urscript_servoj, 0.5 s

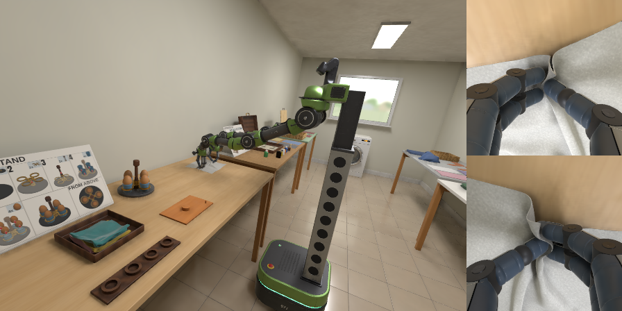R joints -9 57 26 13 -44 161, 813 -86 835, 1 1 -100, -92 -38 -1, 0, tips 0 -5 141, 12 7 144, -12 8 145. L joints -7 54 33 11 -49 163, 805 113 837, -2 1 -100, 94 -35 -2, 0, tips 0 8 145, 12 -8 147, -12 -7 147. Torso joints 568. Base. Camera -61 1470 1381, 39 -88 -26, -90 -43 11
servoj([-0.1590, 0.9969, 0.4546, 0.2214, -0.7671, 2.8032]) # right
rq_move(255) # right
set_thumb([0.000, -0.005, 0.141]) # right
set_index([0.012, 0.007, 0.144]) # right
set_middle([-0.012, 0.008, 0.145]) # right
servoj([-0.1286, 0.9416, 0.5760, 0.1868, -0.8594, 2.8391]) # left
rq_move(255) # left
set_thumb([0.000, 0.008, 0.145]) # left
set_index([0.012, -0.008, 0.147]) # left
set_middle([-0.012, -0.007, 0.147]) # left
set_torso([0.568])
set_base([0.000, 0.000, 0.0000])

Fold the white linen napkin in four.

servoj([-0.1589, 1.0066, 0.4337, 0.2237, -0.7571, 2.7998]) # right
rq_move(254) # right
set_thumb([0.000, 0.010, 0.133]) # right
set_index([0.012, -0.006, 0.138]) # right
set_middle([-0.012, -0.006, 0.138]) # right
servoj([-0.1259, 0.9917, 0.4695, 0.1900, -0.8196, 2.8258]) # left
set_thumb([0.000, 0.000, 0.143]) # left
set_index([0.012, 0.000, 0.145]) # left
set_middle([-0.012, 0.001, 0.145]) # left
